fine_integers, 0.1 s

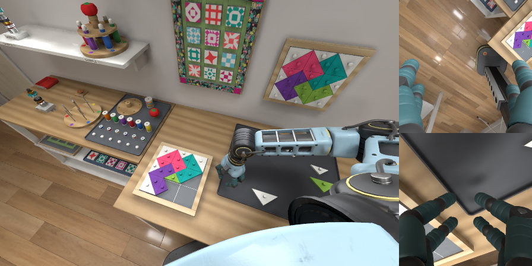R 317 -223 71, -4 11 -99, -96 -28 1, 22, tips 19 -19 131, 19 19 131, -19 19 131, -19 -19 131. L 472 391 553, 0 0 -100, 0 -100 0, 112, tips 19 66 131, 19 -66 131, -19 -66 131, -19 66 131. Base. Head -21 52. Camera 123 -27 685, 57 -22 -79, -36 -93 0
31743,-22260,7099,-24635,18419,1475,2211,1876,-1919,13099,1857,1912,13062,-1857,1862,13121,-1857,-1856,13108,47177,39066,55274,31407,-8,-45,11170,1857,6609,13105,1857,-6609,13103,-1857,-6609,13103,-1857,6612,13102,0,0,0,-3684,9082

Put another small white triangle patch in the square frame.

30313,-30146,7159,-21709,21742,1295,2256,1877,-1961,13100,1857,1999,13122,-1857,1845,13140,-1857,-1781,13093,47172,39060,55284,31418,-8,-20,11170,1857,6609,13105,1857,-6609,13104,-1857,-6609,13103,-1857,6612,13102,-21,-8,-2,-3680,9080
